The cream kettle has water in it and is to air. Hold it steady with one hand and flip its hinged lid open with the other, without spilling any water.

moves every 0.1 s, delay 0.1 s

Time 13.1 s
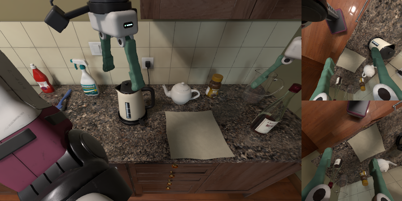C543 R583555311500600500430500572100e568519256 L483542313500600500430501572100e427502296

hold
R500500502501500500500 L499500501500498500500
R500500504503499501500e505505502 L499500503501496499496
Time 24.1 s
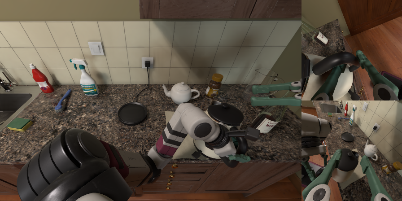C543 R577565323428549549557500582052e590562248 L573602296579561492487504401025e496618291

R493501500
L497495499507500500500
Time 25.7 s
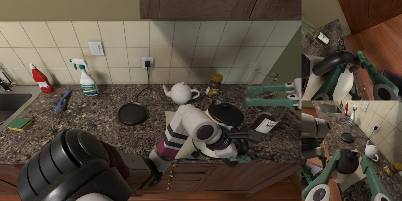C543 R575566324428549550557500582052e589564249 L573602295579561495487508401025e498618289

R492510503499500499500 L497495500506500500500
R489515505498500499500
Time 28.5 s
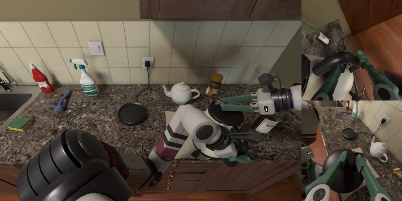C543 R565582332429554545556505583021e581569254 L573602296579561495487509401025e497619289

R499495497505501500500
R499493496508500500500
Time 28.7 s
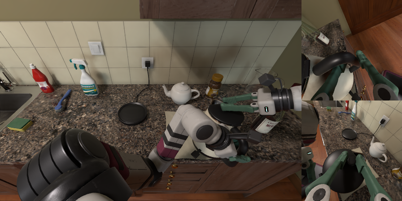C543 R565581331429553547557503582021e581570253 L573602295579561495487509401025e497619289

R499491494512500501500
R499489493515500502500
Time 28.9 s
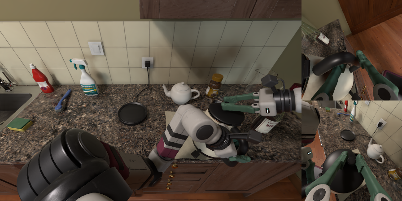C543 R565580331429550551557497582021e582573252 L573602296579561495487509401025e497619289

R499487493517499502500
R499487492517499502500
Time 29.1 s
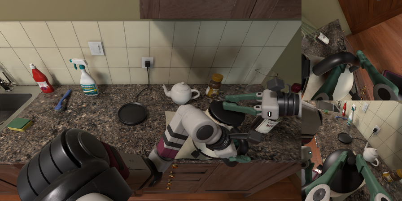C543 R565578330429542556557488581021e582578250 L573602296579561495487509401025e497619289

R499488491517500502500
R499488490518500502500
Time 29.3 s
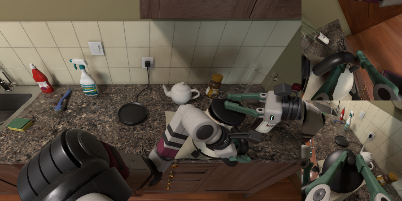C543 R565575329428533561557478579021e582583248 L573602296579561495487509401025e497618289

R499488489518500502500
R499489489517499502500
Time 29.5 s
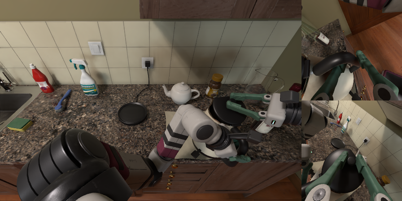C543 R565573327428523566558468575021e582588245 L573602296579561495487509401025e497618289

R499490488517499502500
R500491488517500502500
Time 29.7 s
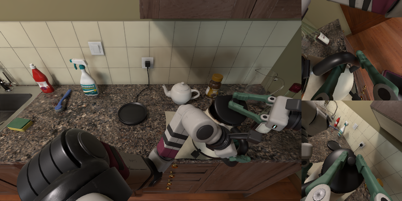C543 R566571325428514568558459570021e581592243 L573602296579561495487509401025e497618289

R500491488517500502500
R499492487517499502500
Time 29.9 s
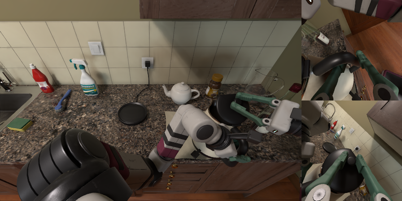C543 R566569323428503569559451564021e580596240 L573602296579561495487509401025e498618289

R499493486517499502500
R499494486517500502500
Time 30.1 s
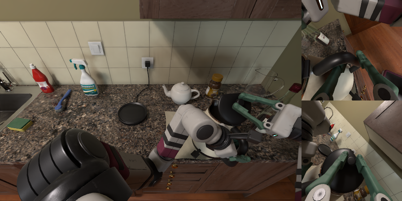C543 R566568321428493569560444557020e578599239 L573602296579561495487509401025e497618289

R500494486517500502500 L497495499
R500495486517499502500
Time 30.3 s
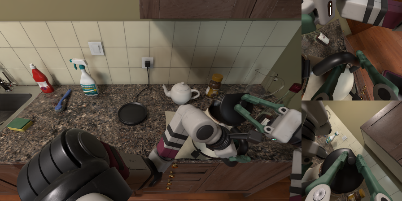C543 R566566318428483568561437549020e576602237 L573602296579561495487509401025e497618289

R500496485517499502500
R499497485517500502500
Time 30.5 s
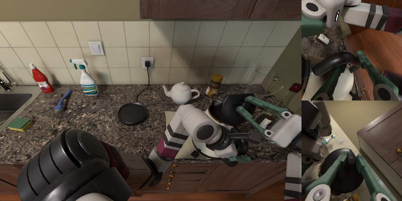C543 R567566315429473564562432540020e574604236 L573602296579561495487509401025e498618289

R499498485516500501500
R499498486515499501500
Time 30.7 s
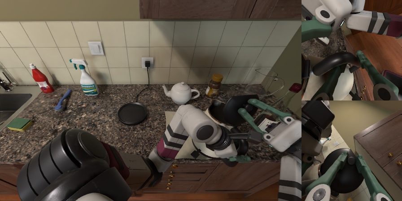C543 R567565312429463561563429530020e572607235 L573602295579561495487509401025e497618288

R499499488513499501500
R499499491509500501500
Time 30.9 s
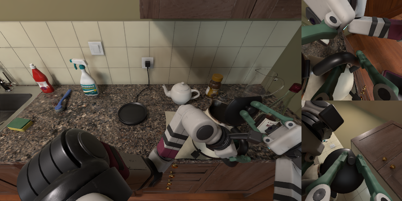C543 R567565310429456556564426522020e570608235 L573602295579561495487509401025e498618289

R499499494505500500500
R499500495
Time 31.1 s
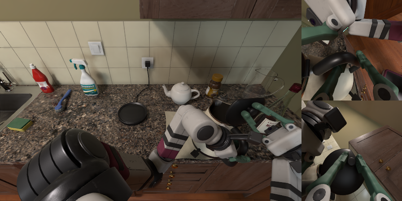C543 R567565309430452553564425518017e569608235 L573602295579562496487511401024e498619288

hold
R499500496500500500500
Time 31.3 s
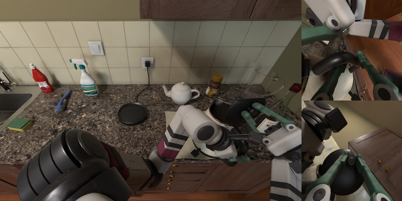C543 R567565309430452553564425517017e569608235 L573602295579562496486511402024e498619288

hold
R498500496500500500534
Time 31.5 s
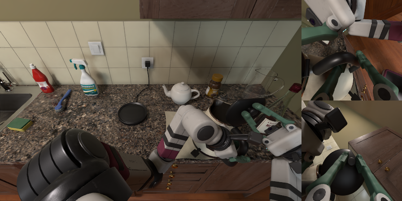C543 R567565309430452553564425517017e569608235 L573602295578562496486511402024e498619288

hold
hold
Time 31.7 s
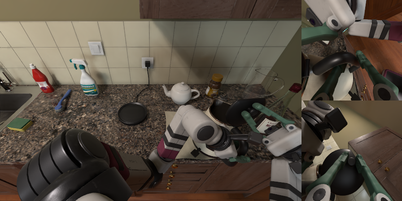C543 R567565309430452553564425516017e569608235 L573602295579562496486511402024e498619288

hold
hold
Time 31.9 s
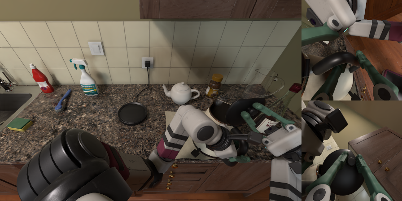C543 R567565309430452552564425516022e569608235 L573602295579561496487510401024e498619288

hold
hold
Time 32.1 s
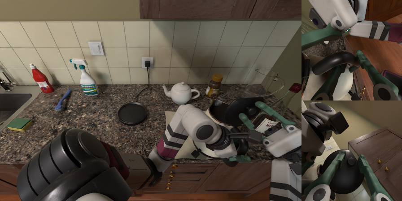C543 R567565308430452553564425517038e569608235 L573602295579561495487509401024e497618289

hold
hold
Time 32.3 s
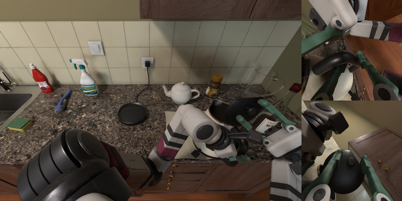C543 R567565308430452553564425517051e569608235 L573602296579561495487509401024e497618289

hold
hold
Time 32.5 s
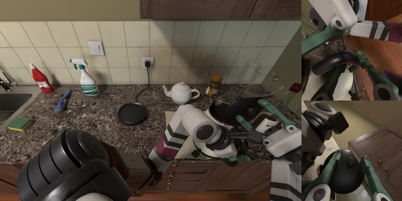C543 R567565308430452553564425517051e569608235 L573602295579561495487509401024e497618289

R500500496
R503501493
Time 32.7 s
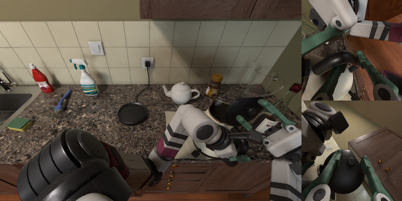C543 R567565308430452553564425517051e569608235 L573602295579561495487509401024e497618289

R507503488
R511506484500500500510
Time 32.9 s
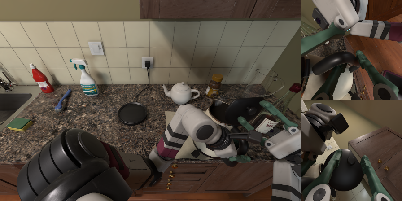C543 R569566307430452553564425517051e570609234 L573602295579561495487509401024e498618289

R516509479 L496495502506498500500
R519510475501499500535 L493495505506496500500
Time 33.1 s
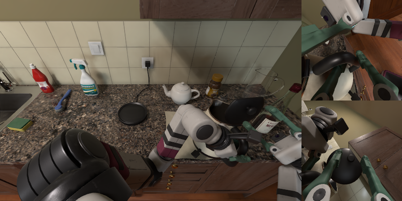C543 R572568303430452553564425517051e571609232 L573602296579561495487509401024e498618289

R521512473 L489495510507494500500
R522513474 L486495514507492500500
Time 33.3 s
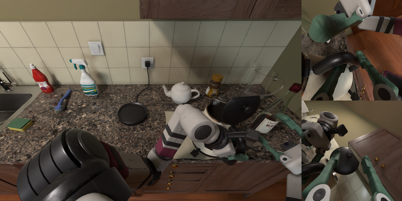C543 R577571298430452552564425517061e574610228 L572602297579561498491509401024e496619289

R521513477 L483496519507489501500
R518512482 L480496523507486501500
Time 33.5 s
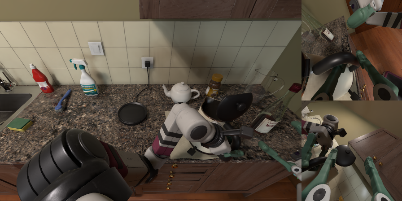C543 R582574293430452552564425517078e577611224 L569602301579561504498509400024e494619291

R513508487 L477495525507485501500
R507504491 L476495527506484501500
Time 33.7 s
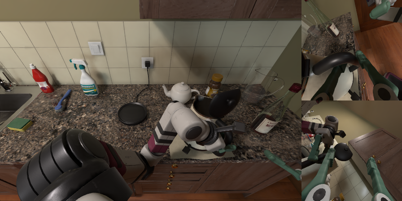C543 R587577289430452552564425517086e579610222 L565602307578561514510510401024e491620294

R502501495 L476496528506484501500
L476496529507484502500
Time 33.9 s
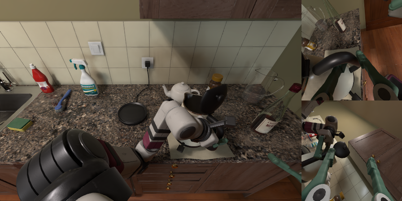C543 R588578288430451552564425517086e581610221 L561602313576560523522510403025e486619298

L475496530507485503500
L475496530506485503500
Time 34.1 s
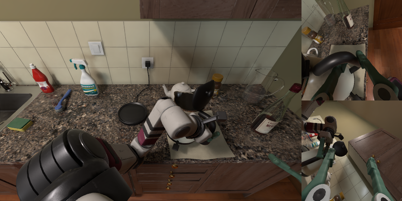C543 R588578288430452552564425517086e581610221 L556602320573559533534511406025e482619302

L475496531505484503500
L474496531506484503500
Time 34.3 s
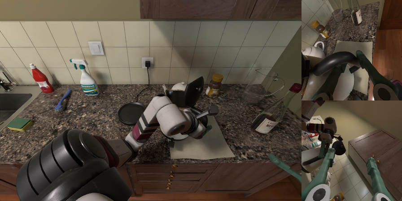C543 R588578288430452552564425517086e581609221 L551602327569559541544510411025e477617307

L473495532506484504500
L472495532505484504500
